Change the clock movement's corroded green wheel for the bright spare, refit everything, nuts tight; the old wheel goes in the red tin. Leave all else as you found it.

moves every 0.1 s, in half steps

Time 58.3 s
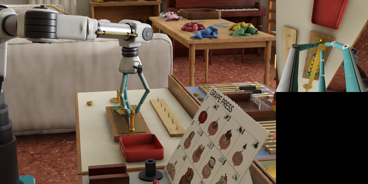C515 R493627653500600500400500499022t500483699i515508699m485509699e428540593

R497496503500346500500e499502497
R497496503500346500500
R497496503500348500500
R497496503500348500500
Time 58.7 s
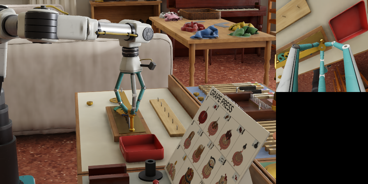C515 R493627653500600500433500426022t500483699i515508699m485509699e428540593

R497496503500346500500i485493495m515490495e502502501
R495496502500346500500
R495496502500346500500t500510497i486494495m513491495
R495496502500348500500t500511497i485492495m515490494
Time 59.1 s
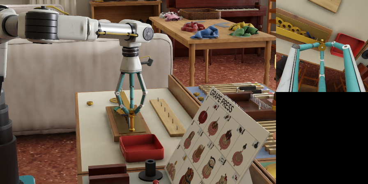C515 R493627653500600500509500400022t500483699i514509699m485509700e428540593

R496496500500348500500e502500501
R496496500500348500500
R497496501500346500500
R497496501500346500500
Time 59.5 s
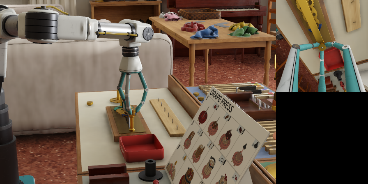C515 R493627653500600500579500438022t500483699i514509699m484509700e428540593

R497496501500346500500e502502501
R497496501500348500500i486492495m516491494
R497496501500354500500
R497496501500392500500
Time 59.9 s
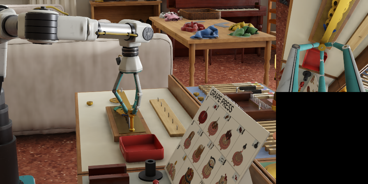C515 R493626653500600500599500515022t500483699i514509699m484508700e428541593

hold
hold
hold
hold
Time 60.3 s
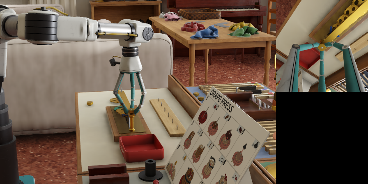C515 R493626653500600500591500541022t500483699i514509699m484508700e428541593

Rm517492494
Rt500508498i490494496m513494496
R497496501500502500500t500503499i496498499m504498499
R497496501500506500500t500499500i500501500m499500500
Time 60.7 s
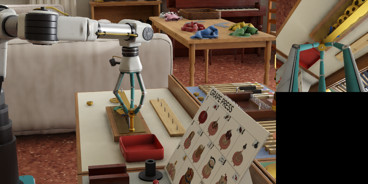C515 R493626653500600500591500541022t500482699i514509699m484509700e428541593

R497496501500510500500t500499500i501501500m499500500
R498496499500520500500t500498500i501501500m499501500
R498496499500554500500t500498500i502501500m498501500
R497498501500594500500t500496500i503502500m497502500e502496501
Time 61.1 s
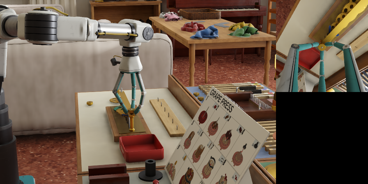C515 R493626653500600500595500531027t500480699i517510700m482510700e428541593

R497498501500626500500t500498500
R499498502500642500500t500499500i502501500m498501500
R499496502500648500500
R497496501500650500500t500499500i501500500m500500499e502498501
